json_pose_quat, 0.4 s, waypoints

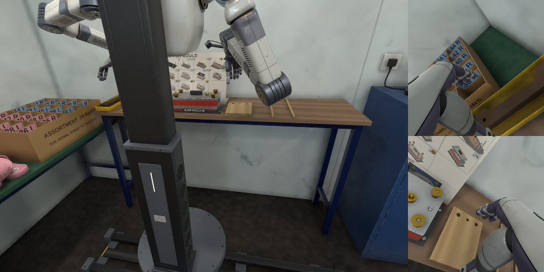R 394 -203 1005, 0 0 -100, 100 -8 0, 96, tips 15 -12 123, 21 104 125, 4 106 125, -12 107 122, -28 104 102. L 472 533 986, 0 11 -99, -12 -99 -10, 96, tips 15 12 123, 21 -106 124, 4 -106 126, -12 -106 122, -28 -104 103. Base. Camera -680 -310 1234, 87 21 -45, 21 -98 -5
{"right": {"position": [0.394, -0.203, 1.005], "rotation": [0.001, -0.736, -0.677, 0.001], "gripper": 0.096, "thumb": [0.015, -0.012, 0.123], "index": [0.021, 0.104, 0.125], "middle": [0.004, 0.106, 0.125], "ring": [-0.012, 0.107, 0.122], "little": [-0.028, 0.104, 0.102]}, "left": {"position": [0.472, 0.533, 0.986], "rotation": [0.053, -0.997, 0.059, 0.005], "gripper": 0.096, "thumb": [0.015, 0.012, 0.123], "index": [0.021, -0.106, 0.124], "middle": [0.004, -0.106, 0.126], "ring": [-0.012, -0.106, 0.122], "little": [-0.028, -0.104, 0.103]}, "base": [0.000, 0.000, 0.000]}

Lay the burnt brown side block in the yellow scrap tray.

{"done": true}
